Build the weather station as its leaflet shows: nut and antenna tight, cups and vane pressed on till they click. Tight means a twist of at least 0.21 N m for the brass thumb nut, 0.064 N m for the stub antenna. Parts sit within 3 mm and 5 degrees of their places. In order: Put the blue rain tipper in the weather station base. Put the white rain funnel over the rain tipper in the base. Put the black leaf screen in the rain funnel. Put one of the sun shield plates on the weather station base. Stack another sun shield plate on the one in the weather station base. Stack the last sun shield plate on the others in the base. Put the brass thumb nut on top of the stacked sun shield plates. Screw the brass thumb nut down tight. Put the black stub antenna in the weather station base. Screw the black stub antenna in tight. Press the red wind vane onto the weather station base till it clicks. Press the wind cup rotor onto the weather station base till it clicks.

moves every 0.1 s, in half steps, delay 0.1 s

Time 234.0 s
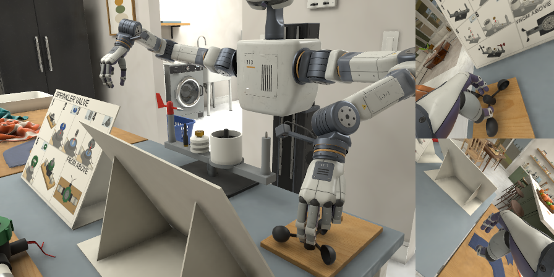C517 R413542571500600500439500421037t515521624i524573625m507573625r490540566l478539559e452517666 L549593393500600500547500588038t515480624i524427625m506427625r490460566l479461559e629523457

Lt500495500i500505500m500505500
Lt500489500i500511500m500511500
Lt500489500i500511500m500512500
Lt500490500i500510500m500510500
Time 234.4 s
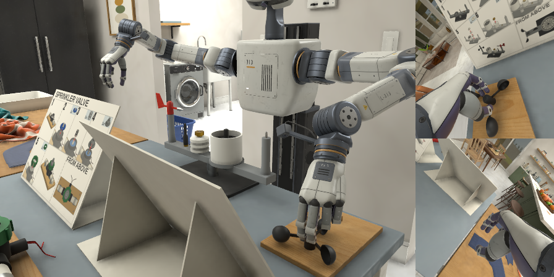C517 R413542571500600500439500421037t515521624i524573625m507573625r490540566l478539559e452517666 L549592393500600500547500588020t515471624i524437625m506436625r490460566l479461559e630523457

Lt500497500i500504500m500502500
Lt500500499i500499500m500502499
Lt500493498i499502499m500505498r500500499l500500499
Lt501485495i499506497m499508496r500500497l500500497
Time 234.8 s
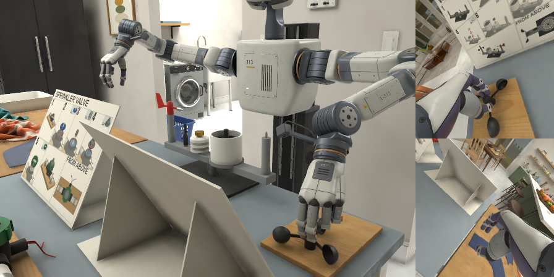C517 R413542571500600500439500421037t515521624i524573625m507573625r490540566l478539559e452517666 L549592393500600500547500588017t516470624i524439625m507437626r490460566l479461559e630523457

Lt501481494i498509497m499510496l501500497
L500498500r500500497
L500492500t501482494m500511496r500500497l501499497
L500478500
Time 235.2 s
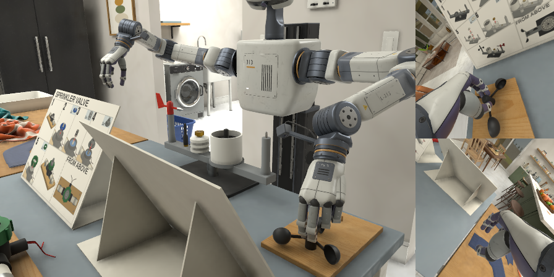C517 R413542571500600500439500421037t515521624i524573625m507573625r490540566l478539559e452517666 L549592393500600500547500588014t516468624i523440625m506438626r490460562l479461556e630523457

L500460504500502500500r500500497l500500498
L496440520500508500500t500488497i500505499m500508497r500500497l500500498
L490424540500516500500l500500498e524486512
L484418564500522500500r500499498l500499498e530484516
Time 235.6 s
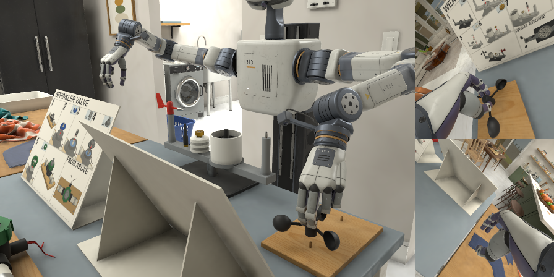C517 R413542571500600500439500421037t515521624i524573625m507573625r490540566l478539559e452517666 L548582397500600500551500586014t516469624i524441625m507438626r491460558l479460553e633522458

L482420578500524500500t500487495
L480426588500524500500t500485495i498506498m499509496l500499499
L480432592500524498500t500483494i498507497m499510495r499499499l500499499
L478434594500524498500t500482494m499511495
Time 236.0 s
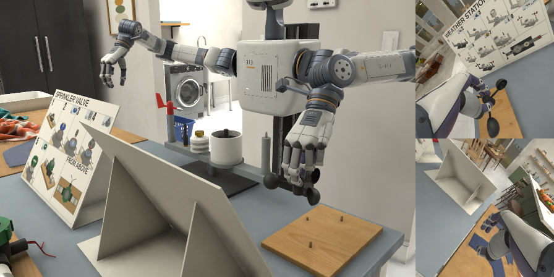C517 R413541571500600500439500421037t515521624i524573625m507573625r490540566l478539559e452517666 L545567413500600500564501577014t516468624i523441625m506438625r490459557l479459551e638520461

L478436596502524500500r499499499
L476434598502524500500r500498499
L478436594502522500500
L476436596500524500500
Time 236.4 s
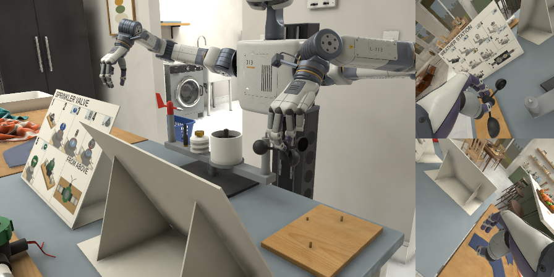C517 R413541571500600500439500421037t515521624i524573625m507573625r490540566l478539559e452517666 L541555431500600499575500566014t516468624i523441625m506439625r490457556l478459551e640519462

L478442594502522500500
L480458582502520500500e492480498
L484476566502516500500e490482498
L490496542t500484495i499506498m500509496e496488500
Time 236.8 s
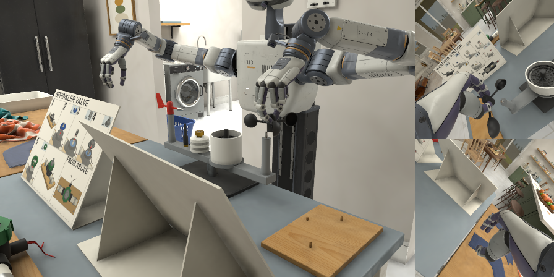C517 R413541571500600500439500421037t515521624i524573625m507573625r490540566l478539559e452517666 L537546447500600500583500555014t516468624i523441625m506439625r490457556l478459551e639516462

L494508524502506500500t499488496i500504499m500508497
L498510510
L500508502
L500504500500502500500
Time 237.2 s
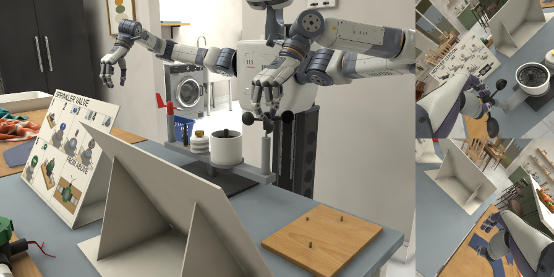C517 R413542571500600500439500421037t515521624i524573625m507573625r490540566l478539559e452517666 L536548450500600500585500553014t515468624i524441625m506438626r490457556l478459551e639516462

hold
hold
hold
L500504500502510506500
L500508500504518510500
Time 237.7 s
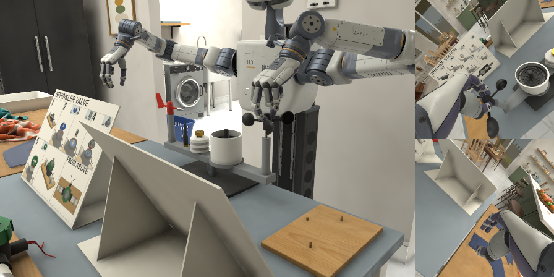C517 R413542571500600500439500421037t515521624i524573625m507573625r490540566l478539559e452517666 L536548450500600500585500552014t515468624i524441625m506438626r490457556l478459551e639516462

L502512500504516510500
L502512500
L500514500
L498514500
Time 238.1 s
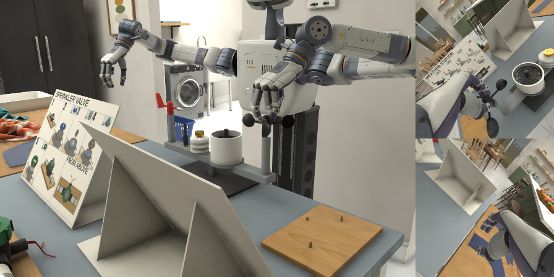C517 R413541571500600500439500421037t515521624i524573625m507573625r490540566l478539559e452517666 L536550450495600502589504545014t515468624i524441625m506438626r490457556l478459551e642519463

L498512500
L500512500
L500512500
L500514500
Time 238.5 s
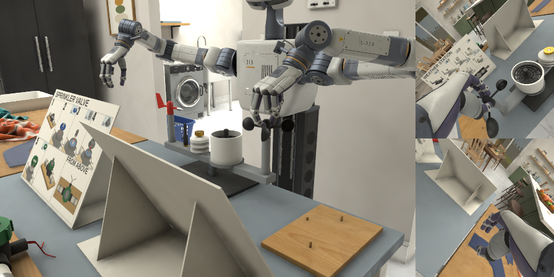C517 R413541571500600500439500421037t515521624i524573625m507573625r490540566l478539559e452517666 L536552450495600503589504545014t515469624i524441625m506438626r490457556l478459551e642520463

L500514500
L500516500t500486496i499504498m500509496
L500500498t500484495i498505498m500510496
Lt501483495
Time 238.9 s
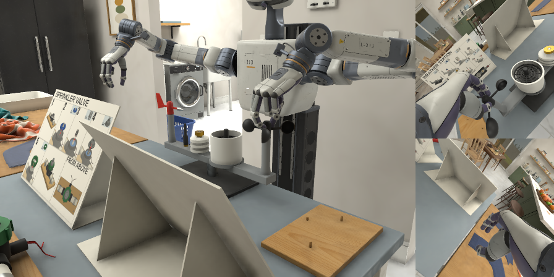C517 R413541571500600500439500421037t515521624i524573625m507573625r490540566l478539559e452517666 L536553450494600502589504545014t515469624i524442624m506439625r490457556l478459551e642520463

hold
Li499506498
hold
hold
L500500500
